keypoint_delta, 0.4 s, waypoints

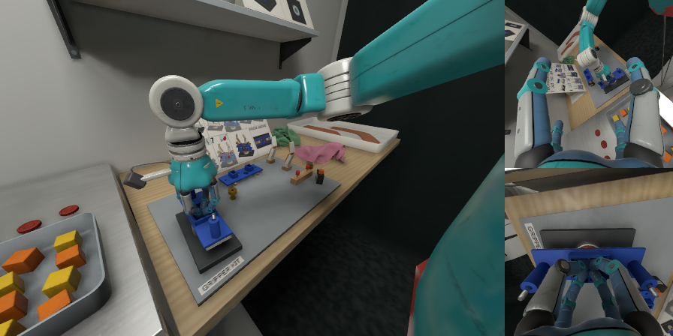R -107 242 270, 1 100 3, 18 -3 98, 3, tips 0 -8 122, 8 0 122, 0 8 122, -8 0 122. L -298 -84 101, 66 46 60, 67 0 -74, 126, tips 0 73 123, 73 0 123, 0 -73 123, -73 0 123. Base. Head -42 28. Camera 1181, 0 47 88, 100 0 0

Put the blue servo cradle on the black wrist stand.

R500502500499500505498500497t501518487i472502479m502471477r528502478 L500500500 B500500500
